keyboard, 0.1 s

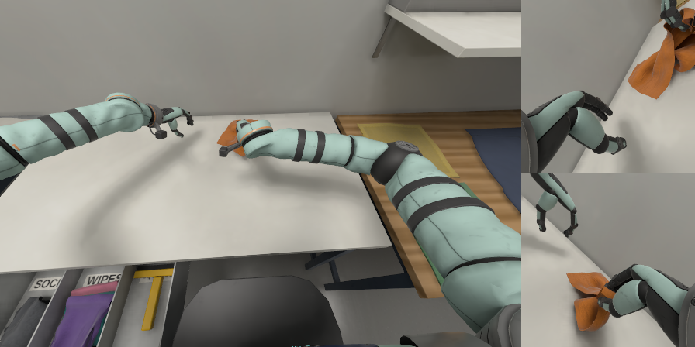R -61 411 415, -18 95 27, -15 -29 94, 0, tips 14 36 102, 18 47 104, 3 49 104. L -262 420 481, 10 97 20, -43 23 -88, 42, tips 12 -12 105, 17 -67 105, 4 -67 105. Base. Head -3 45. Camera 1311, 1 82 57, 100 -1 0

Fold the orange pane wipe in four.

R> d6 s4 e1 L> d6 f1
